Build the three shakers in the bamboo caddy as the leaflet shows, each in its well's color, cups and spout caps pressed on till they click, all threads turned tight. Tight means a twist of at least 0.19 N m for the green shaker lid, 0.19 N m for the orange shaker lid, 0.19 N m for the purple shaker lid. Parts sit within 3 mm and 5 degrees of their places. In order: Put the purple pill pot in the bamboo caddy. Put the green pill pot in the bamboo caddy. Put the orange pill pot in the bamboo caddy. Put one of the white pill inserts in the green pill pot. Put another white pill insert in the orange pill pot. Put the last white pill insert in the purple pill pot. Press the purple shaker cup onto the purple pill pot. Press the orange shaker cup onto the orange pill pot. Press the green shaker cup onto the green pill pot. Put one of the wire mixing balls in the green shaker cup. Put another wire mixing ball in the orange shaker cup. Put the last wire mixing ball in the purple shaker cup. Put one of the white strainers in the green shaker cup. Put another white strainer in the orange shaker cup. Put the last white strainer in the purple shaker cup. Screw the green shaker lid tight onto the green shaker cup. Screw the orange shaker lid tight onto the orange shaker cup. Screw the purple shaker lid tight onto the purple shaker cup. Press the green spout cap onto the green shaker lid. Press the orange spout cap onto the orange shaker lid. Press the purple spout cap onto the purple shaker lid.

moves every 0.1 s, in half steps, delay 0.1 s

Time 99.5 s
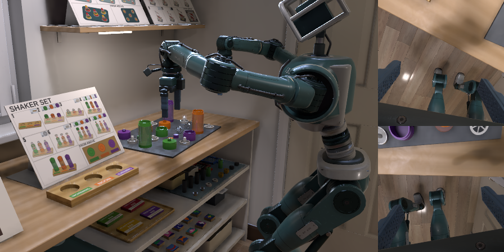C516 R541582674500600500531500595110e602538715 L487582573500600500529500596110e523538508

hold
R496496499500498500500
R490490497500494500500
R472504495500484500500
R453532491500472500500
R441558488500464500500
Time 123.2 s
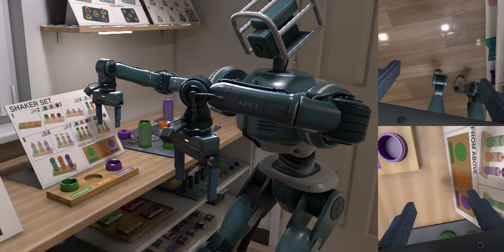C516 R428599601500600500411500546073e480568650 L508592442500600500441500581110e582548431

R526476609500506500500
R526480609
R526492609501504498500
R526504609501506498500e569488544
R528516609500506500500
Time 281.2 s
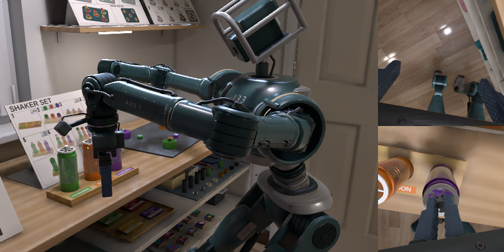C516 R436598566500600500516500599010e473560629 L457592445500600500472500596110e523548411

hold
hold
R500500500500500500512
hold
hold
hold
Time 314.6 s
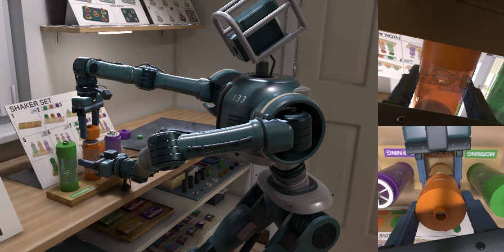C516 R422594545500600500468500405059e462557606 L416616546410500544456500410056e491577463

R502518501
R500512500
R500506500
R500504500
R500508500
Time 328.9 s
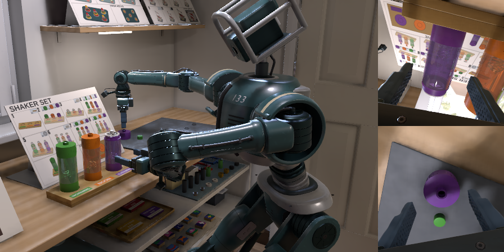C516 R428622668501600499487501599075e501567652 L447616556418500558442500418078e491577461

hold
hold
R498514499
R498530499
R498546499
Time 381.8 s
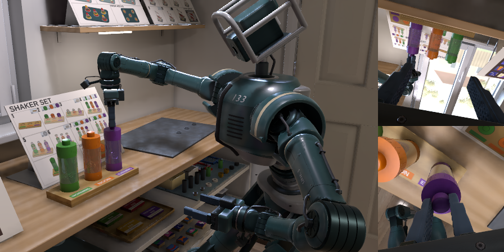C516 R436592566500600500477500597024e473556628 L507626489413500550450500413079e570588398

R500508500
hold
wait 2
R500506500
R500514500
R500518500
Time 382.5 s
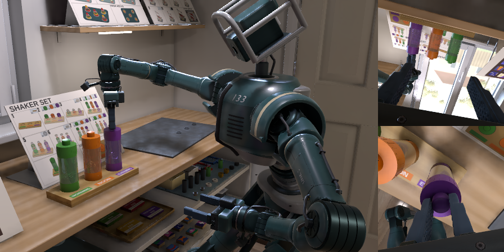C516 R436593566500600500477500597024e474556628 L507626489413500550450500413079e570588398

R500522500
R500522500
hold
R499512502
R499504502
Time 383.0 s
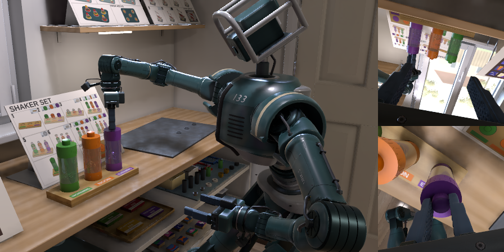C516 R436593566499600500477500597024e474557628 L507626489413500550450500413079e570588398

R500496500
R502490501
R500490500
R500494500
hold
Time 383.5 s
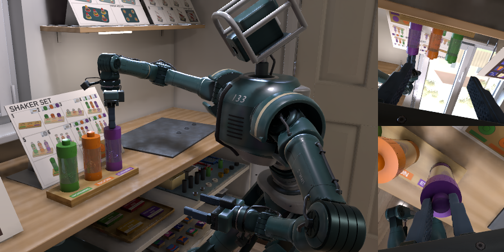C516 R436592566500600500477500597024e473556628 L507626489413500550450500413079e570588398

hold
R500502500
R500506500
R500506500
R500502500500500500511
hold
R500500500
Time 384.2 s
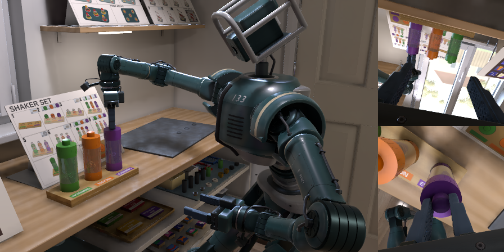C516 R436593566500600500477500597027e473557628 L507626489413500550450500413079e570588398

hold
R500498500
R500480500
R505460497
R523436485e499468489
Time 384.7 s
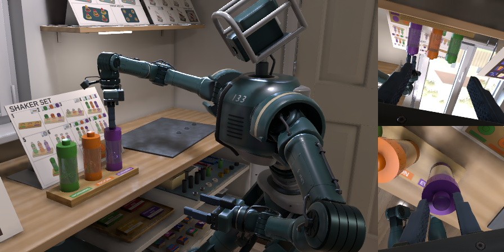C516 R436589566500600500477500597035e473555628 L507626489413500550450500413079e570588398

R543426470500500500535e502450486
R566436456e504444485
R583456448e505446483
R591474442e501456480
R589486441
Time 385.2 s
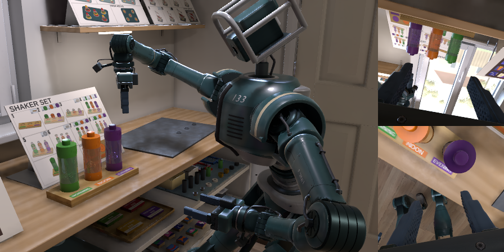C516 R454575555500600500477500597064e474542623 L507626489413500550450500413079e570588398

R573494454
R550496468
R525498484
hold
hold
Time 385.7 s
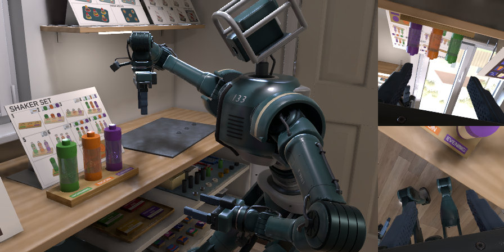C516 R466574548500600500477500597070e473539619 L507626489413500550450500413079e570588398

hold
hold
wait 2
R500500500500502500500
hold
hold
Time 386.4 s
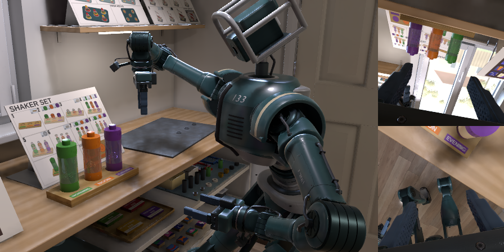C516 R466574548500600500477500597070e473539619 L507626489413500550450500413079e570588398

hold
hold
hold
hold
hold
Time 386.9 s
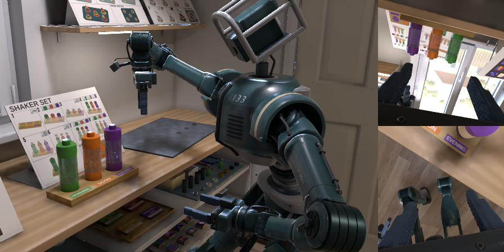C516 R466574548500600500477500597070e473539619 L507626489413500550450500413079e570588398

hold
hold
hold
hold
hold
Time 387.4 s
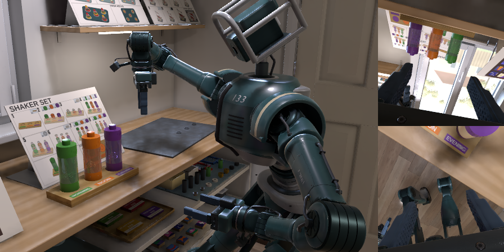C516 R466574548500600500477500597070e473539619 L507626489413500550450500413079e570588398

done
